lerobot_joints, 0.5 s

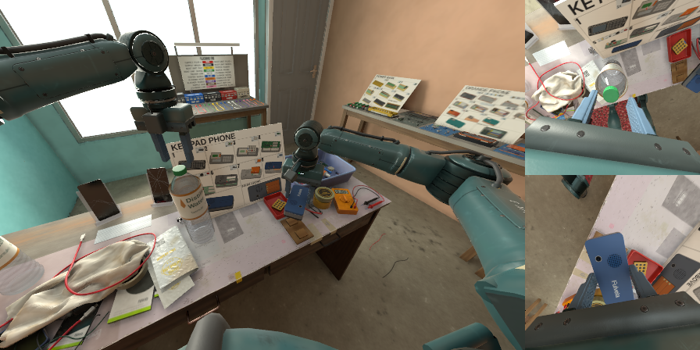R joints 81 47 -79 96 85 -94 83, 488 -233 145, 0 1 -100, 57 82 1, 57. L joints 110 18 -93 69 107 -100 32, 529 90 314, -1 0 -100, -34 -94 0, 52. Torso joints 327. Base. Head -14 36. Camera 114 -21 531, 78 -20 -59, -24 -97 0
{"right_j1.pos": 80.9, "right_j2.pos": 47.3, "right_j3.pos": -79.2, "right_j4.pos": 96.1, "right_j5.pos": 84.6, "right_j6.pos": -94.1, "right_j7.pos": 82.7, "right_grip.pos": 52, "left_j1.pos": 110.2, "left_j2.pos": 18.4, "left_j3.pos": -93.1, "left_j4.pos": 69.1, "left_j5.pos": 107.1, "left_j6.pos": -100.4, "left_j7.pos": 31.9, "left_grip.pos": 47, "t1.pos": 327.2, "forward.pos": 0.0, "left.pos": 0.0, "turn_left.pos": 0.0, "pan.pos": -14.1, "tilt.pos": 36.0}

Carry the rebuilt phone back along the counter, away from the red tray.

{"right_j1.pos": 79.6, "right_j2.pos": 58.4, "right_j3.pos": -75.4, "right_j4.pos": 99.1, "right_j5.pos": 85.8, "right_j6.pos": -95.9, "right_j7.pos": 113.1, "right_grip.pos": 41, "left_j1.pos": 110.2, "left_j2.pos": 18.4, "left_j3.pos": -93.1, "left_j4.pos": 69.1, "left_j5.pos": 107.1, "left_j6.pos": -100.4, "left_j7.pos": 31.9, "left_grip.pos": 47, "t1.pos": 327.2, "forward.pos": 0.0, "left.pos": 0.1, "turn_left.pos": 0.0, "pan.pos": -14.1, "tilt.pos": 36.0}
